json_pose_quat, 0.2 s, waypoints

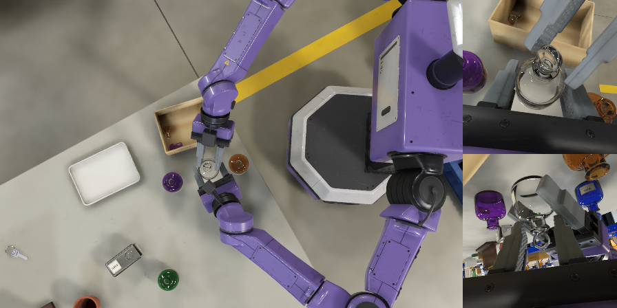R 541 202 107, 7 73 -67, -98 17 8, 36. L 547 212 62, 41 -71 -57, -86 -50 0, 54. Camera 470 323 1265, 1 -12 -99, -100 -8 -1
{"right": {"position": [0.541, 0.202, 0.107], "rotation": [0.284, -0.578, 0.709, 0.286], "gripper": 0.036}, "left": {"position": [0.547, 0.212, 0.062], "rotation": [0.230, 0.769, -0.442, 0.401], "gripper": 0.054}}

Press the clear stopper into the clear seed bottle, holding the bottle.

{"right": {"position": [0.541, 0.203, 0.110], "rotation": [0.281, -0.579, 0.711, 0.284], "gripper": 0.041}, "left": {"position": [0.545, 0.214, 0.059], "rotation": [0.231, 0.769, -0.442, 0.400], "gripper": 0.044}}
